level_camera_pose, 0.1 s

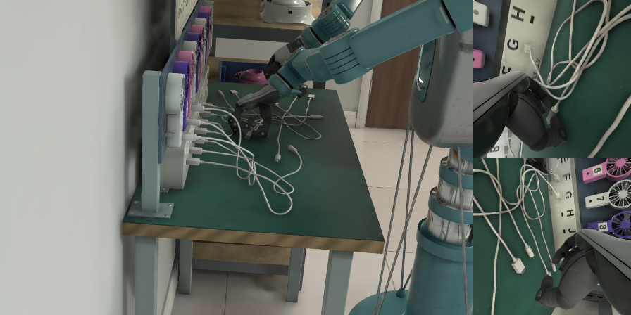R 146 528 1831, -22 86 47, -90 0 -43, 15, tips 17 26 106, 18 68 107, 7 43 74. L 63 606 1562, -12 89 -45, 97 0 -25, 9, tips 17 -30 106, 18 -64 107, 6 -43 74. Base. Camera 605, 2 39 92, 100 -6 0
R537632708478586547410500457015t500500500i500500500m500500500 L516651641488589455597500475009t500500500i500500500m500500500 B500500500

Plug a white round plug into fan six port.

Ri501499500 L516652641489588455597500475004t501497500i500504500m500499499
